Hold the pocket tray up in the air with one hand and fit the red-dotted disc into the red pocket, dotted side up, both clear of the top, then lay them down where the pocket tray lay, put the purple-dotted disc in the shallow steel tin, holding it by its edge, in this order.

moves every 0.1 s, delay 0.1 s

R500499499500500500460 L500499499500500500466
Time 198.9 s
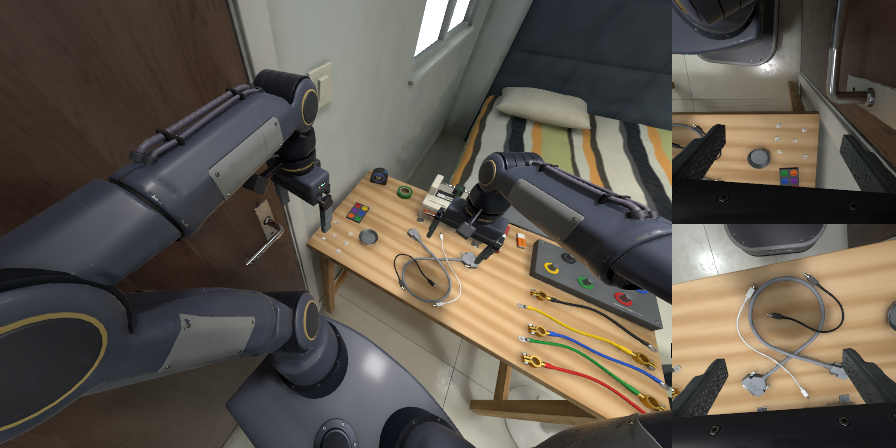C552 R571621323500600500422500563110e569540248 L482594326500600500422500563110e449538256

R496501502501498500460 L503503498501499499500
R490504507503496500460 L507509497503498498500
R482508514505492500460 L512515496504498497500
R474512520507488499460 L515518496505497497500
R470515525508485499460 L515519496506496496500
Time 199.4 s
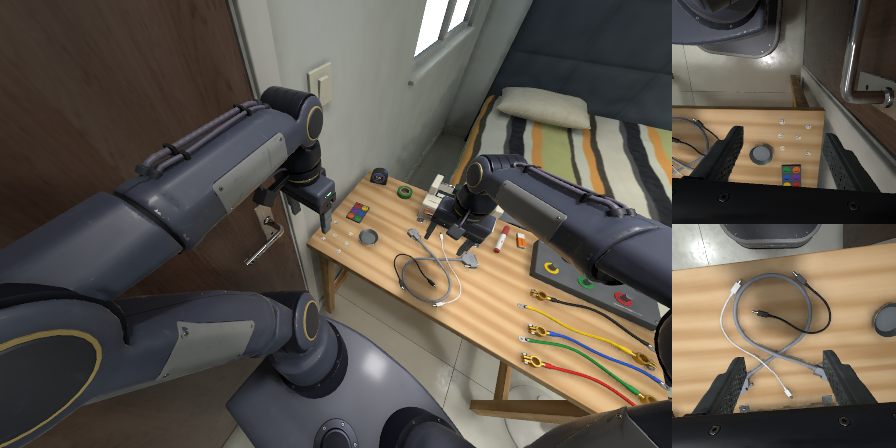C552 R567623326500600504418497558073e568540250 L485598326502600503421500561076e449538254

R467515527509484499460 L516520496506496496500
R466515527509484500472 L516520496506497496500
R466515527509484500500 L516520496506497496500
R466515527509484500500 L516520496506496496500
R466514526509485499500 L516519496505496496500
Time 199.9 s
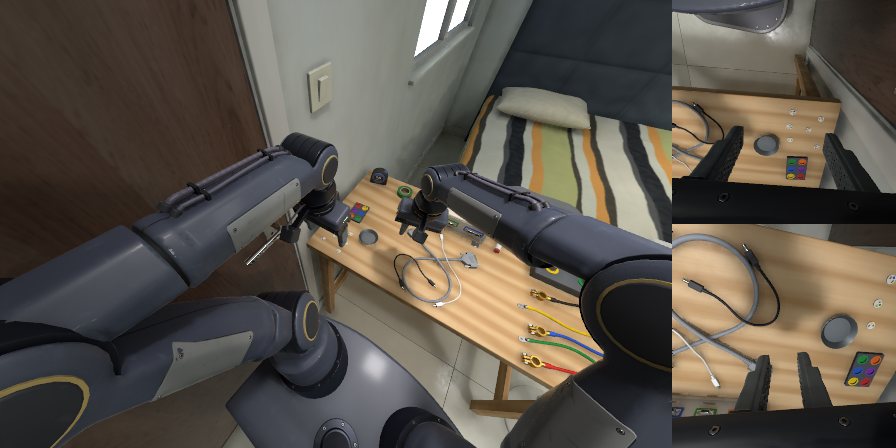C552 R548633342497598520404492528025e564544259 L494611324509598515416499555076e448540250

R466515527510484499500 L514517496505497496500
R467515527509484500500 L510512497504498497500
R467514526509484500500 L506506497502499498500
R465514527510484500500 L502502498
R466514526509485500500
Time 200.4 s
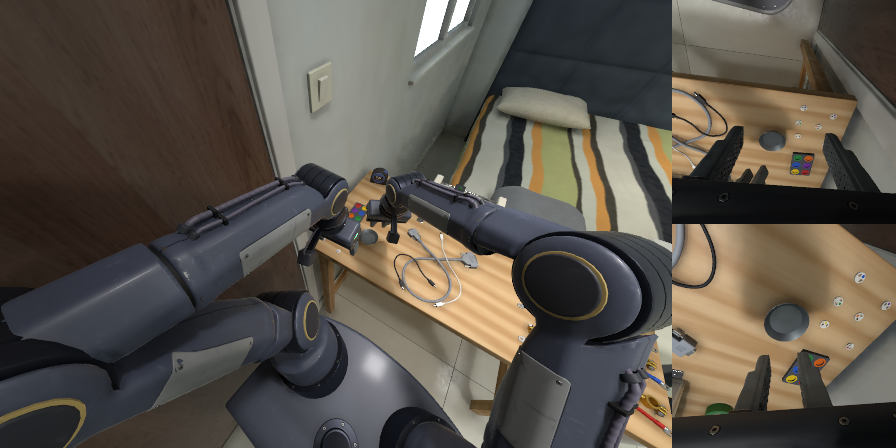C552 R530641358490593534400491496025e558552270 L500618323513597522414500551076e449540248

R466515526509485500500
R465515526509484500500
R465514526510484499500
R467513525510485499500
R466514525509484500500
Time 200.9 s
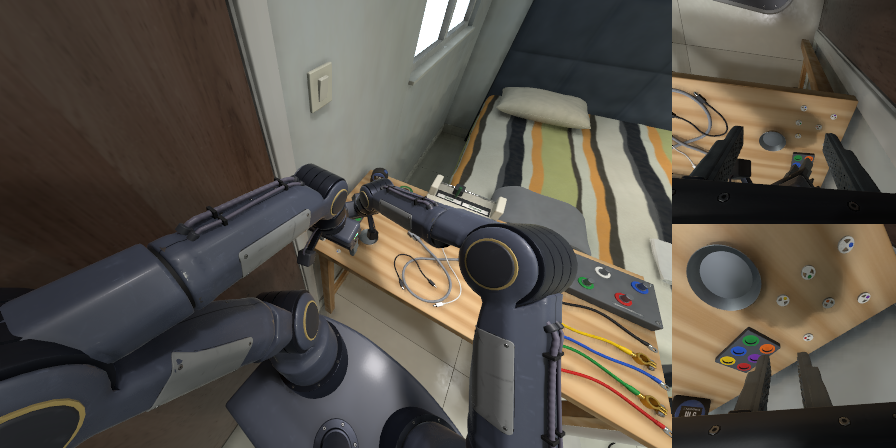C552 R511650372480587545406495467025e553563281 L500618323513597522414500551076e449540248

R470516523508486500500
R478516517506490500500
R486514509504494500500
R495512503502497500500
R499508500
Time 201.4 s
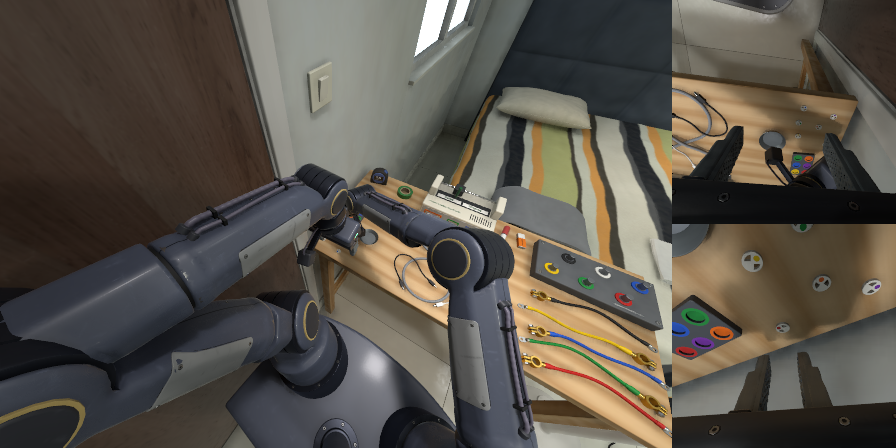C552 R499658382471582549414500449025e549577290 L500618323513597522414500551076e449540248

R500503499
hold
R500500499
hold
hold
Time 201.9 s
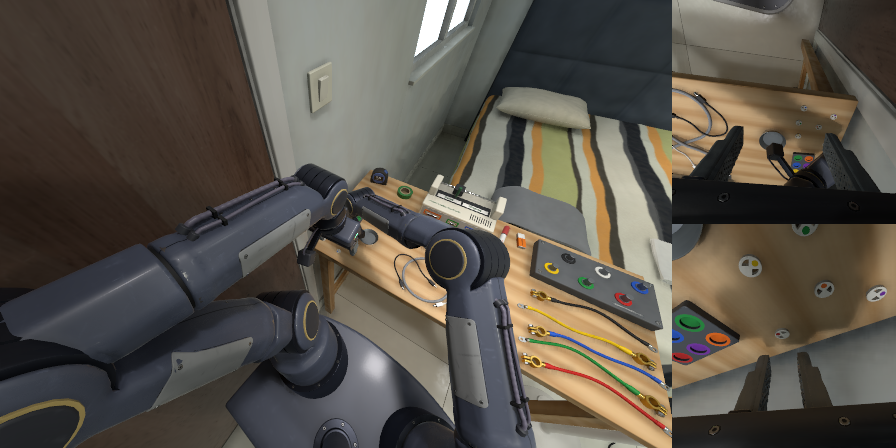C552 R498660382470582549414500448025e549579291 L500618323513597522414500551076e449540248

hold
hold
hold
R501498497 L501499498
L501499497
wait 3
R500502499
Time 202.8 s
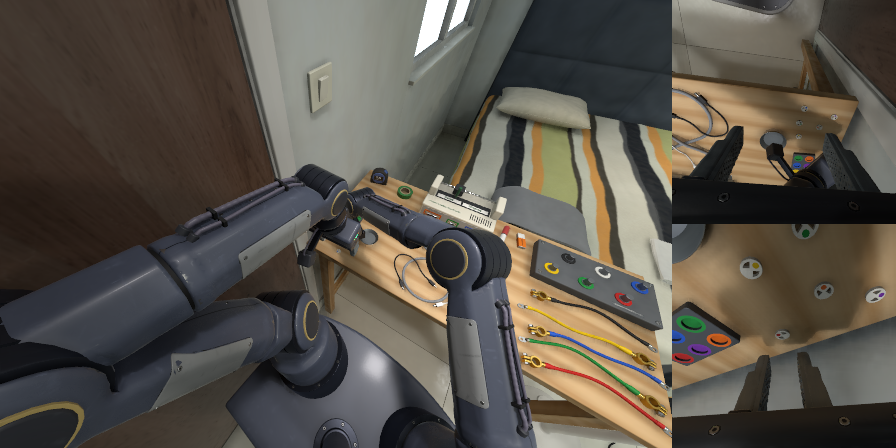C552 R498660382470582549414500448025e549578290 L500618323513597522414500551076e449540248

R500506499
R500509499
R499510499
R500508499
R500505499
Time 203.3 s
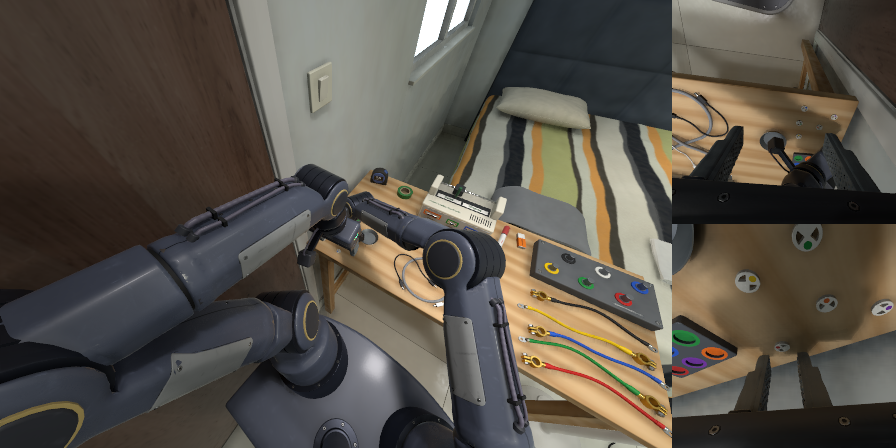C552 R498664382470582549414500448025e549580291 L500618323513597522414500551076e449540248

R500503499
R500501499
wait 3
R501500499
hold
hold
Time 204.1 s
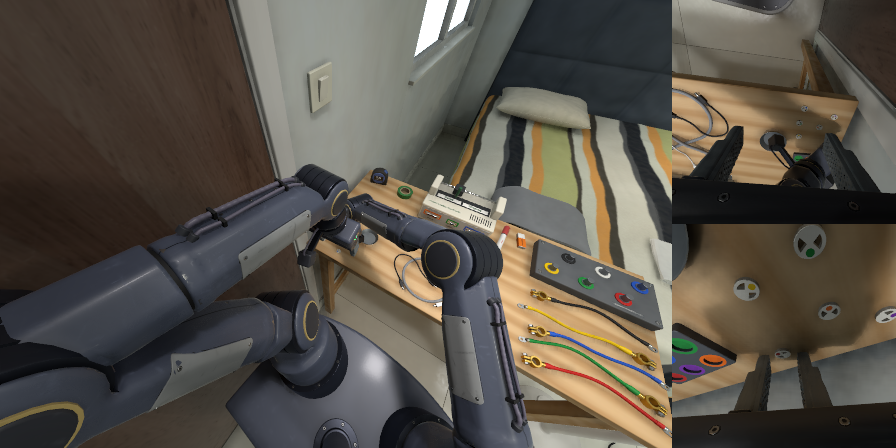C552 R498666382470582549414500448025e548581292 L500618323513597522414500551076e449540248

hold
R500499499501500500496
hold
hold
hold
R500499499500500500496
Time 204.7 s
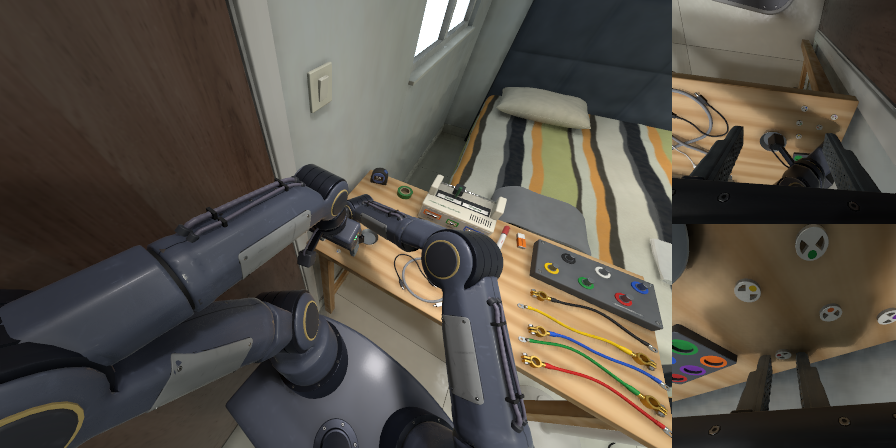C552 R498666382470582550414500448021e548581292 L500618323513597522414500551076e449540248

hold
R500499498500500500496
hold
R500499499500500500496
hold
hold
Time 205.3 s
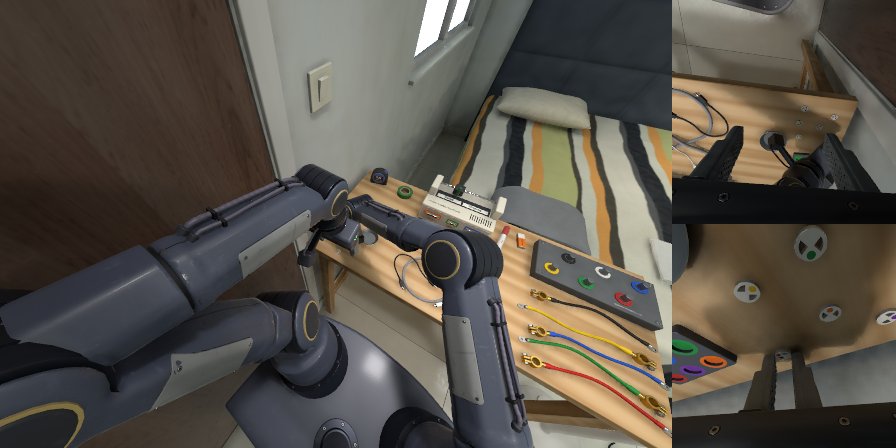C552 R498666382471582549414500448014e548581292 L500618323513597522414500551076e449540248

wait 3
R501490498
R503481497500498500500
R510477492500493500500
R518478487500488500500
R525481484500484501500 L501499499
